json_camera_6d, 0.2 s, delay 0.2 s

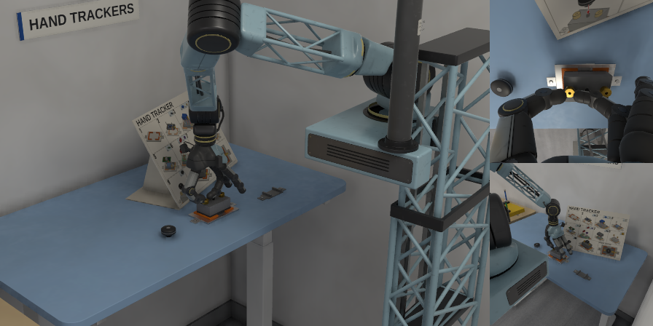R -112 106 2095, 0 93 37, 72 -26 64, 10, tips 0 -20 158, 30 116 164, 0 13 161, -30 115 164. Base. Camera 1791, 0 -93 -38
{"arm": {"position": [-0.112, 0.106, 2.095], "rotation": [-0.694, -0.268, 0.668, 0.720, -0.258, 0.645], "gripper": 0.010, "thumb": [0.000, -0.020, 0.158], "index": [0.030, 0.116, 0.164], "middle": [0.000, 0.013, 0.161], "ring": [-0.030, 0.115, 0.164]}, "base": [0.000, 0.000, 0.000]}

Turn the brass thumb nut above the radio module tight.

{"arm": {"position": [-0.113, 0.107, 2.096], "rotation": [-0.104, -0.370, 0.923, 0.995, -0.040, 0.096], "gripper": 0.000, "thumb": [0.000, 0.002, 0.144], "index": [0.030, 0.103, 0.172], "middle": [0.000, -0.018, 0.136], "ring": [-0.030, 0.103, 0.173]}, "base": [0.000, 0.000, 0.000]}
